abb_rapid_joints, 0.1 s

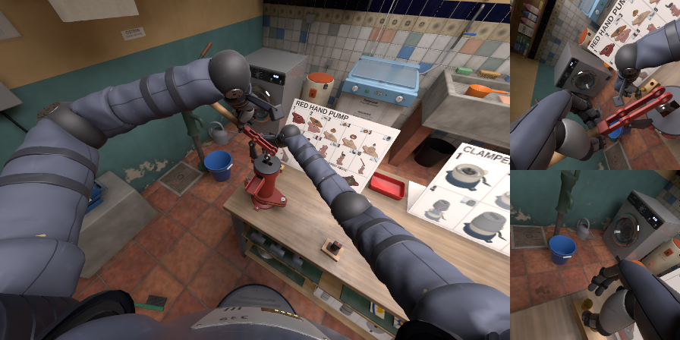R joints 53 1 -40 51 32 -58 15, 706 -3 72, -5 16 -99, 96 29 0, 31, tips 15 24 124, 24 70 126, 7 70 126, -10 41 66, -22 39 59. L joints 91 29 -76 108 55 -93 42, 557 75 334, 14 29 -95, -90 43 0, 12, tips 15 -33 124, 24 -60 125, 6 -60 125, -10 -43 56, -22 -41 51. Torso joints 786. Base. Head 5 50. Camera 128 6 643, 64 5 -77, 8 -100 0
T_ROB_R: MoveAbsJ [53.0,1.3,-39.5,51.2,31.8,-57.5,15.4], vmax, fine, tool0;
T_ROB_R: g_MoveTo 31.1;
T_ROB_R: Set_thumb [14.9,23.7,124.4];
T_ROB_R: Set_index [23.8,69.9,125.6];
T_ROB_R: Set_middle [6.6,69.7,125.6];
T_ROB_R: Set_ring [-10.0,40.5,66.2];
T_ROB_R: Set_little [-21.6,38.7,59.1];
T_ROB_L: MoveAbsJ [91.0,28.8,-75.5,108.1,55.5,-92.8,42.3], vmax, fine, tool0;
T_ROB_L: g_MoveTo 12.2;
T_ROB_L: Set_thumb [14.9,-32.5,124.4];
T_ROB_L: Set_index [23.8,-59.7,125.0];
T_ROB_L: Set_middle [6.3,-59.7,125.2];
T_ROB_L: Set_ring [-10.4,-42.8,55.5];
T_ROB_L: Set_little [-22.0,-41.5,50.9];
Set_torso [786.2];
Set_base [0.0,0.0,0.0];
Set_head [4.6,49.9];

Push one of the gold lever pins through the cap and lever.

T_ROB_R: MoveAbsJ [52.7,1.4,-39.5,51.2,31.7,-57.3,15.4], vmax, fine, tool0;
T_ROB_R: g_MoveTo 30.7;
T_ROB_R: Set_thumb [15.1,24.2,124.5];
T_ROB_R: Set_index [23.8,70.1,125.7];
T_ROB_R: Set_middle [6.6,69.3,125.1];
T_ROB_R: Set_ring [-10.0,40.5,66.5];
T_ROB_R: Set_little [-21.4,38.7,59.2];
T_ROB_L: MoveAbsJ [91.1,28.8,-75.5,108.1,55.6,-92.9,42.3], vmax, fine, tool0;
T_ROB_L: g_MoveTo 0.0;
T_ROB_L: Set_thumb [17.3,-55.5,116.1];
T_ROB_L: Set_index [21.9,-49.2,120.9];
T_ROB_L: Set_middle [5.4,-48.8,120.0];
T_ROB_L: Set_ring [-10.2,-42.6,55.7];
T_ROB_L: Set_little [-21.4,-41.0,51.3];
Set_head [4.7,49.9];
